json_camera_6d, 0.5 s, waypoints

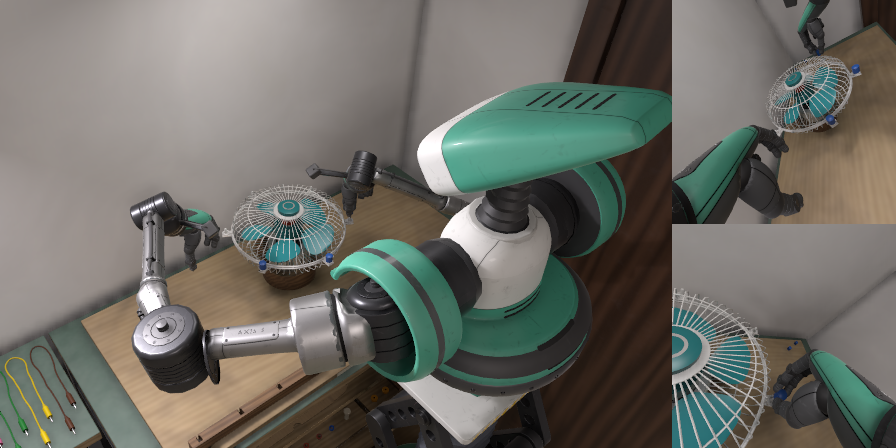R 32 -38 1475, -5 74 67, 4 -67 74, 6, tips 15 35 124, 24 55 125, 6 57 125, -10 43 56, -22 42 50. L -284 61 1303, -4 74 67, -34 62 -71, 60, tips 15 -9 125, 24 -84 126, 7 -84 125, -10 -40 66, -21 -40 59. Base. Camera 1159, 4 -74 -67
{"right": {"position": [0.032, -0.038, 1.475], "rotation": [-0.998, -0.066, -0.006, 0.039, -0.669, 0.742], "gripper": 0.006, "thumb": [0.015, 0.035, 0.124], "index": [0.024, 0.055, 0.125], "middle": [0.006, 0.057, 0.125], "ring": [-0.010, 0.043, 0.056], "little": [-0.022, 0.042, 0.050]}, "left": {"position": [-0.284, 0.061, 1.303], "rotation": [0.940, 0.252, -0.231, -0.341, 0.618, -0.709], "gripper": 0.060, "thumb": [0.015, -0.009, 0.125], "index": [0.024, -0.084, 0.126], "middle": [0.007, -0.084, 0.125], "ring": [-0.010, -0.040, 0.066], "little": [-0.021, -0.040, 0.059]}, "base": [0.000, 0.000, 0.000]}

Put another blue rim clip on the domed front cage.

{"right": {"position": [0.032, -0.033, 1.478], "rotation": [-0.998, -0.064, -0.009, 0.036, -0.668, 0.743], "gripper": 0.000, "thumb": [0.017, 0.048, 0.119], "index": [0.023, 0.047, 0.123], "middle": [0.006, 0.051, 0.122], "ring": [-0.010, 0.043, 0.056], "little": [-0.021, 0.041, 0.051]}, "left": {"position": [-0.284, 0.061, 1.303], "rotation": [0.940, 0.252, -0.231, -0.340, 0.618, -0.709], "gripper": 0.060, "thumb": [0.015, -0.009, 0.125], "index": [0.024, -0.084, 0.126], "middle": [0.007, -0.084, 0.125], "ring": [-0.010, -0.040, 0.066], "little": [-0.021, -0.040, 0.060]}, "base": [0.000, 0.000, 0.000]}
